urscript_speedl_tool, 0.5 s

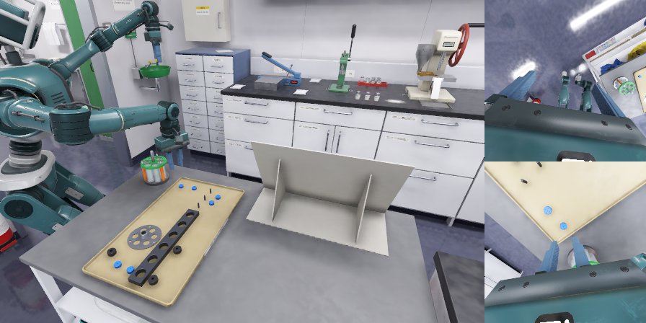R -254 490 857, -1 100 0, -72 0 -69, 27. L -415 188 1381, 0 100 0, 38 0 -92, 110. Base. Camera 592, -1 49 87, 100 2 0

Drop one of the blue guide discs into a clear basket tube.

speedl(in_tool([0.016, -0.004, 0.087, 0.00, 0.00, 0.00]), a=5) # right
rq_move(192) # right
speedl(in_tool([0.000, 0.000, 0.000, 0.00, 0.00, 0.00]), a=5) # left
rq_move(0) # left
set_base([0.000, 0.000, 0.000])
